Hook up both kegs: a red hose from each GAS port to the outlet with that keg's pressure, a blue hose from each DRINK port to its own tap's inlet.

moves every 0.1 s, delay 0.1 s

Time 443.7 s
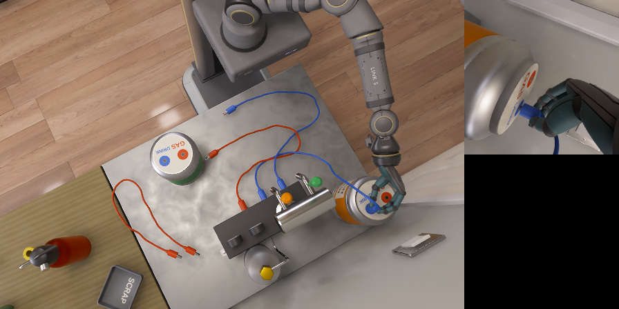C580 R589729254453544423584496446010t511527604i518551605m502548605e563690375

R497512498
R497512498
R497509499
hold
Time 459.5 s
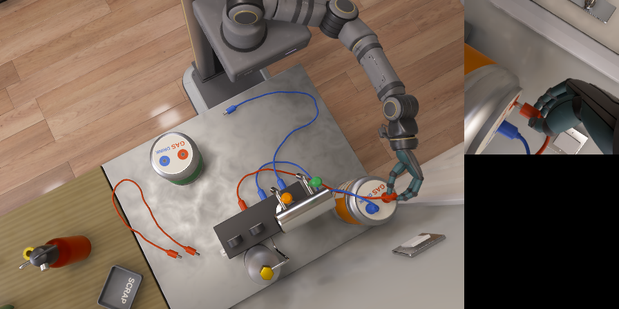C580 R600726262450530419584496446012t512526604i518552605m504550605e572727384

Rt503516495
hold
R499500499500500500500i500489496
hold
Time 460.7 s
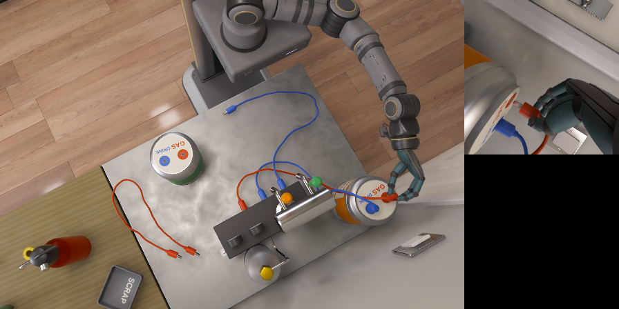C580 R600724262450531419584496446011t513527604i518553605m503549605e572726383

hold
R499500500501500500500
R499500500502500501500
R499502500
R499504499
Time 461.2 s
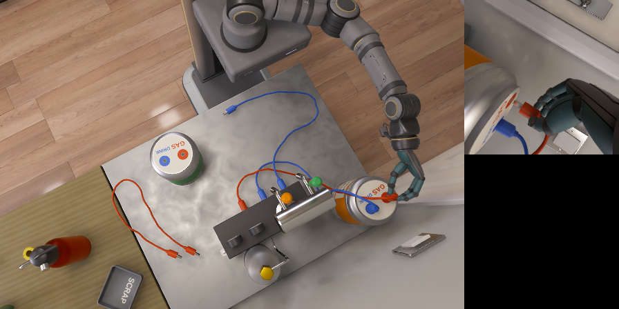C580 R600724262450532420584497446011t513527604i518553605m503549605e572725383

R499506499
R499506499
R499506500
R499507500i499491498
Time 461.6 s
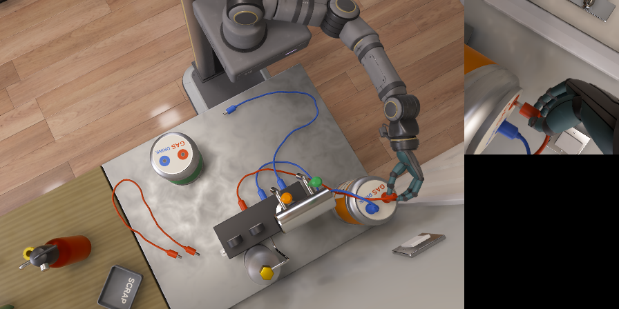C580 R600726262450532420584497446011t512527604i518553605m503549605e572726383

Rt502515495i499489497m501495498
R499500498t503517494i499488496m501494498
hold
hold
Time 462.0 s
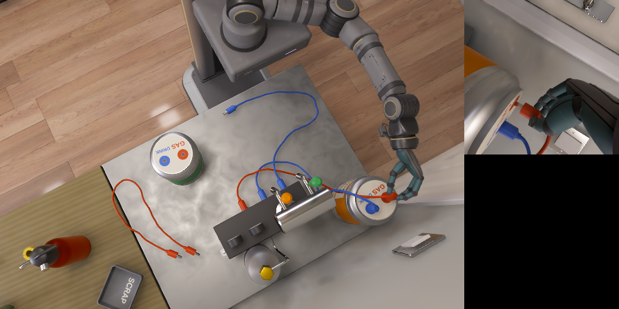C580 R600726262450532419584497446012t512527604i517553605m503550605e572726384

Ri500488496
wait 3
R498502499
hold
R498503499
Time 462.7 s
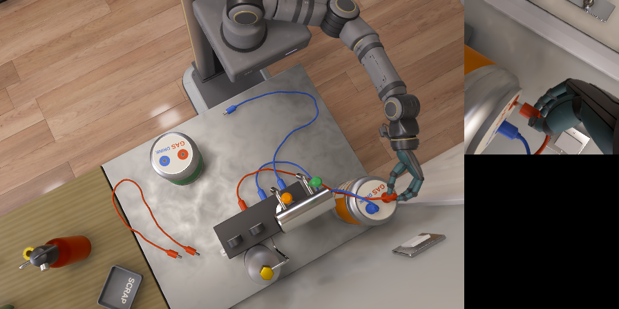C580 R600726262450532420584497446011t513527604i517553605m503549605e572726383

hold
hold
R499502498
R499501498
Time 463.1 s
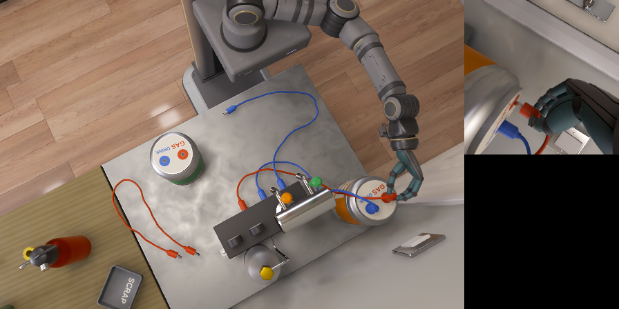C580 R600726262450532420584497446011t513527604i517553605m503549605e572726384

hold
R497500499
hold
R498500500
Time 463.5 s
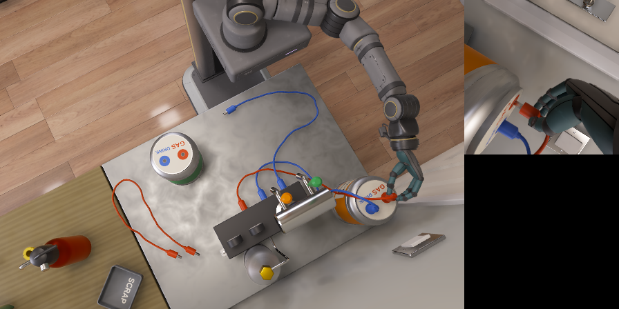C580 R599726262450532420584497446011t513527604i517553605m503549605e572726383

R501499500
hold
R501501500
R500502500
